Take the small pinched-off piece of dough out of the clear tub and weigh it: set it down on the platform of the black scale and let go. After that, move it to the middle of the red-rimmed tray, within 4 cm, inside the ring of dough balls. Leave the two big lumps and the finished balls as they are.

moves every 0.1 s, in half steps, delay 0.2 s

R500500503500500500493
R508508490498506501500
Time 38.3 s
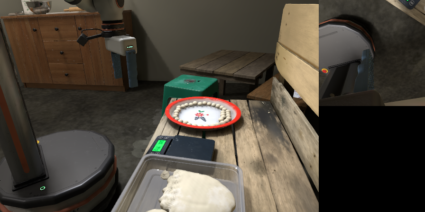C524 R467549420500600500553500415096e430466370

R520522469496512505482
R532532448495520506500
R542536434493528507488
R549532430492534506500
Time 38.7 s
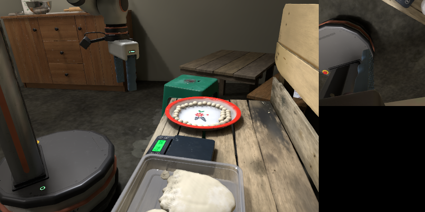C524 R471553413497600498545500411078e434464370

R549524430495536503490
R549516430496534501500
R550510431496534498491
R548506435498534497500
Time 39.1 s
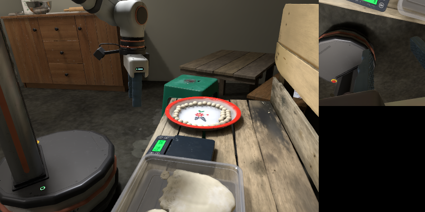C524 R482559397492600496521498402058e438465372

R546500436498534494492
R545494439500536493500
R545490442500534493494
R541490447500530493500
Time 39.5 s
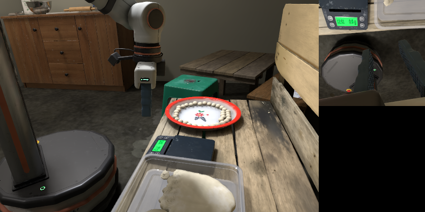C524 R493560383495600499494498400042e442463373

R534490457501526492500
R519492472500518493500
R506494488
R502496499
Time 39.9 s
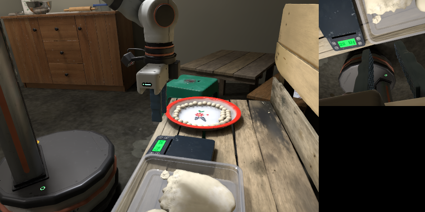C524 R500558373500600501474500403036e444463373

hold
hold
R498504501
R498514501e500518500
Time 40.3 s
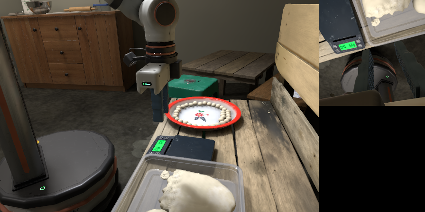C524 R501558373500600500474500403036e445463373

R500528503e502528499
R500542503e498548501
R498552501e493566507
R498550501e493564507
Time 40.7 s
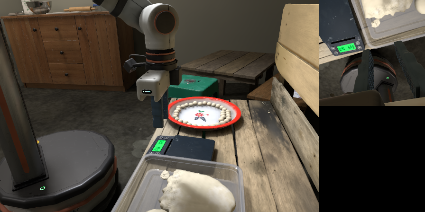C524 R501564373500600500474500403036e444469374

R500542500e498548504
R498538501e500542500
R500536503e500540500
R500536503e500540500
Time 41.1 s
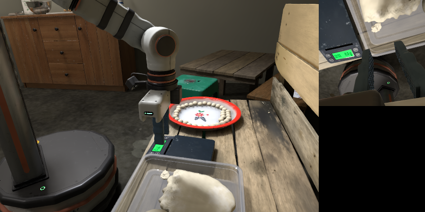C524 R500575373500600500474500403036e443481374

R500538500e500542500
R500538500e502538499
R498528501e507520493
R498514501e507508495
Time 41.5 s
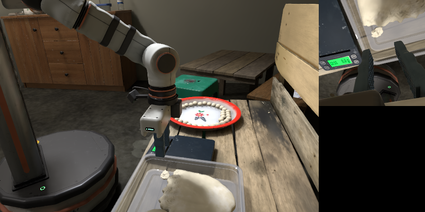C524 R501583373500600500474500403036e444490374

hold
hold
hold
hold
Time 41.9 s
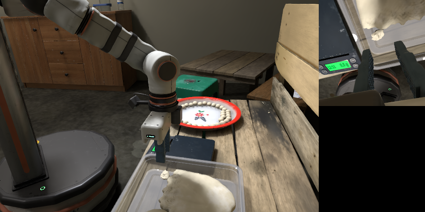C524 R501585373500600500474500403036e445490373

R498518501
R498538501
R500554503
R500562503
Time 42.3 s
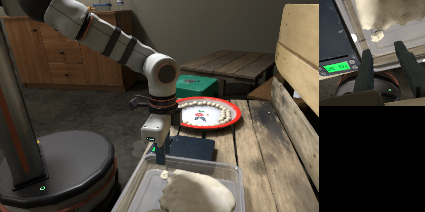C524 R501589373500600500474500403036e442497376

R498558504
R498544504
R500530503
R498518501
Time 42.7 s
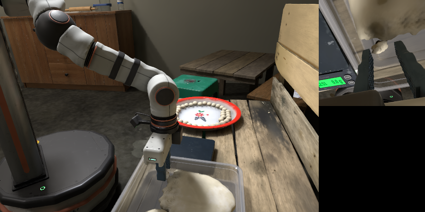C524 R501601373500600500474500403036e443511387

R498508501
hold
hold
R500498500500500500482
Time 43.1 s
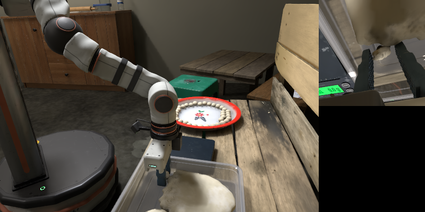C524 R501604374500600500474500403036e444513390

hold
hold
R498498501
R498496501
R499480498
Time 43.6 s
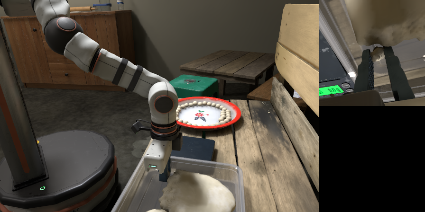C524 R501604373500600500474500403018e444513390

R499462498
R497446500
R497438500
R498446501
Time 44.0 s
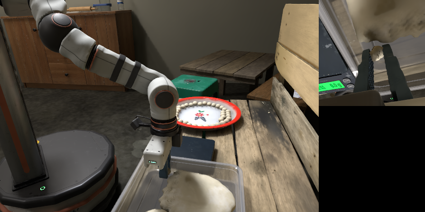C524 R501598373500600500474500403018e442507382

R500460503
R500478503
R498492501
hold
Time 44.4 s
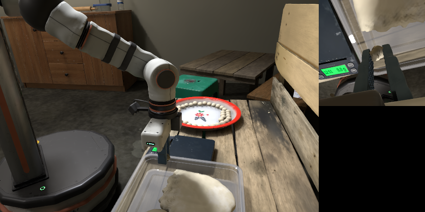C524 R501588373500600500474500403018e443495375

R498498501
R501498504
R514498520499500498500
R530498540
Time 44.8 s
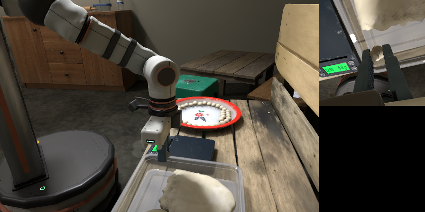C524 R500588373500600500474500403018e443495375

R547496560499500496500
R558500572498502494500
R561508574498502494500
R558520572499500496500
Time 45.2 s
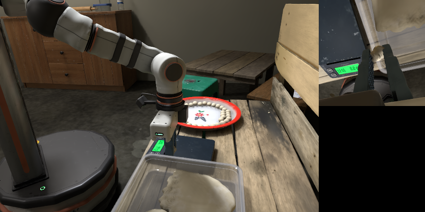C524 R508587383502600499474500403018e445507384

R542534554499500496500
R526542533
R511536516499500498500
R502524506499500498518
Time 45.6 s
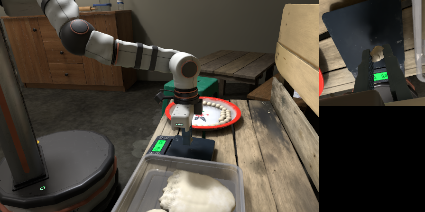C524 R519593396505600499473501404018e453516403

hold
R497502500
hold
hold
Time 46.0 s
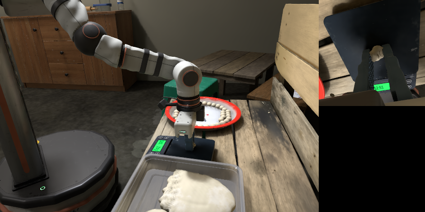C524 R520597397505600499474500404026e454517406

hold
hold
hold
hold
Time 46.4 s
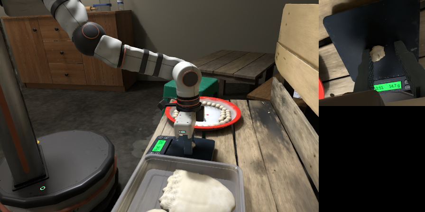C524 R520598397505600499474500404036e454517406

hold
hold
hold
R500498507
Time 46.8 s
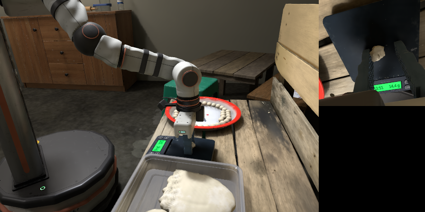C524 R520598397505600499473500404036e454517406

R501496512498498501500
R501484509
R500468503500500500500
R496452501
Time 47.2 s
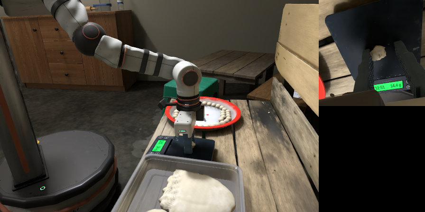C524 R520597399505600498474500403036e454517406

R496444501
R496452501
R497468502
R498484501
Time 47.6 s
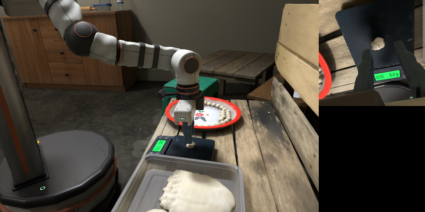C524 R520587399506600498474500403036e450515397

R498494501
hold
hold
R504520502
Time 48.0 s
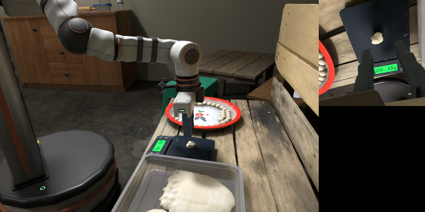C524 R520584399505600499474500403036e450514396

R507544503
R508554504
R504550502
R501536502
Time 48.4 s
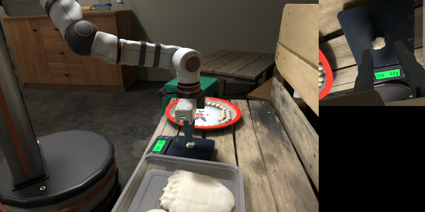C524 R521592399505600499474500403036e453516403

R501520502
R500508503
R498502501
hold
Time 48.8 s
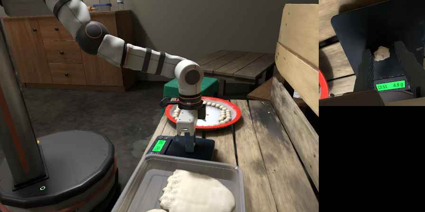C524 R521597399505600499474500403036e456517409

R498498501500500500481
R498498501
hold
hold
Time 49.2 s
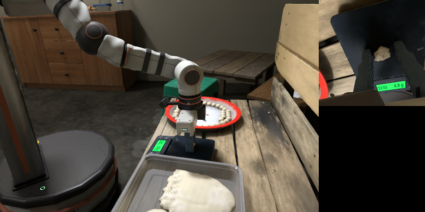C524 R521597400505600499474500403019e456517409

R500496500
R500482503
R500466507
R500462507
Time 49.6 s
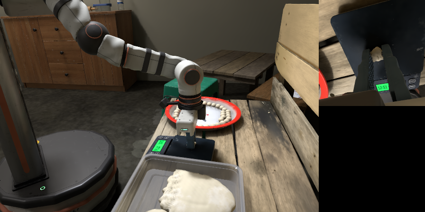C524 R521596400505600499474500403017e455517407

R500468507
R501480504500500500500
hold
hold
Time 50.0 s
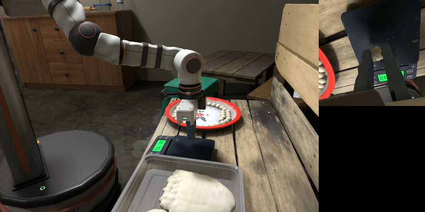C524 R522589401505600498474500403017e453517403

hold
R506498525501490494500
R514498551502482489500
R518498568501476484500
R521498576500472483500
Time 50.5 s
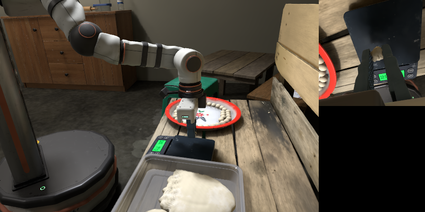C524 R523589405508600499479501402017e452518405

R522498580502472482500
R523498582502472482500
R520498581502472482500
R520498581502472482500
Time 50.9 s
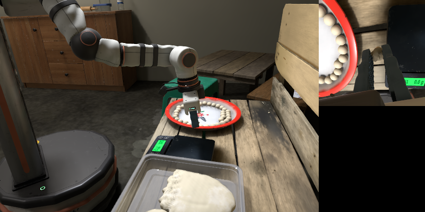C524 R527589421520598503500503400017e450522413

R523496582502472482500
R522498580502472482500
R520502581503472481500
R520508581503474481500
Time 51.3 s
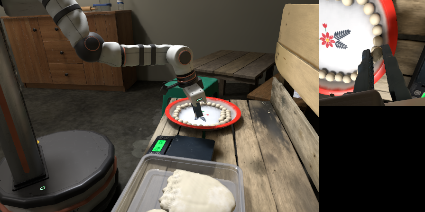C524 R532589439531594510522503403017e449525423

R519522577501478484500
R516538569502484489500
R512548552501492494500
R506548533
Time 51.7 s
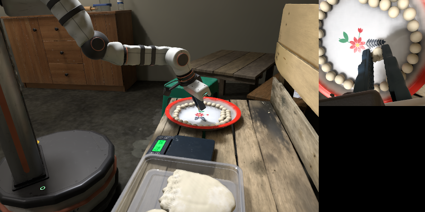C524 R537592456540590518540500408017e452523435

R501538516
R498524504499502498519
hold
hold
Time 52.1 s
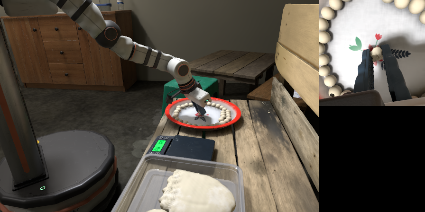C524 R538602463541589519543500410017e460516444

R499500498500500500500
hold
hold
hold
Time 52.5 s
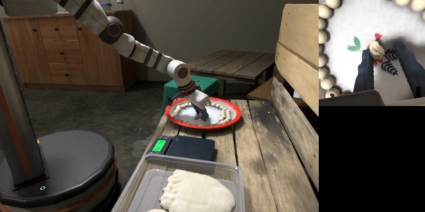C524 R538603463541589519543500410036e460515445

R496498505
R494494509500502500500
R493476507
R494454502502500499540
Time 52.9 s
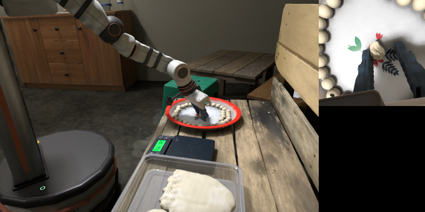C524 R538602464541589519542500409036e459516445

R493432497502500499540
R493416497500500500540
R494424499500498500540
R496442501501498502540
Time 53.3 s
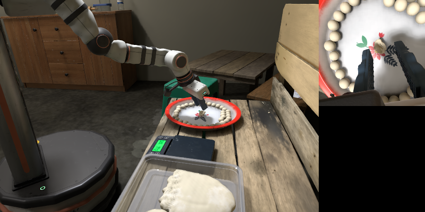C524 R536589463542589519541500409036e449524437

R497466500501500502540
R498488501500500500540
R498498501500498500532
hold
